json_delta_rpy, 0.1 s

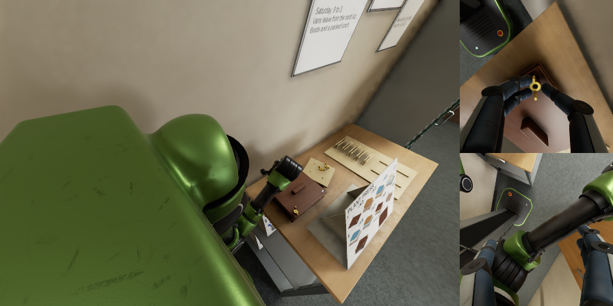R 236 -245 1355, 1 0 -100, 60 -80 1, 126, tips 0 -75 146, 12 74 147, -12 74 147. L 437 360 886, -2 -3 -100, 52 85 -4, 14, tips 0 17 146, 12 -15 147, -12 -14 146. Base. Head 66 46. Camera 66 73 1555, 28 64 -72, 91 -41 0

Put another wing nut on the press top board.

{"left": {"position": {"x": 0.8, "y": -2.6, "z": 0.6}, "rotation": {"roll": 0.6, "pitch": -0.4, "yaw": -0.1}, "grip": 0.28, "thumb": {"thumb_x": 0.0, "thumb_y": 8.1, "thumb_z": 0.0}, "index": {"index_x": 0.0, "index_y": -8.0, "index_z": -0.2}, "middle": {"middle_x": 0.0, "middle_y": -7.9, "middle_z": 0.9}}}
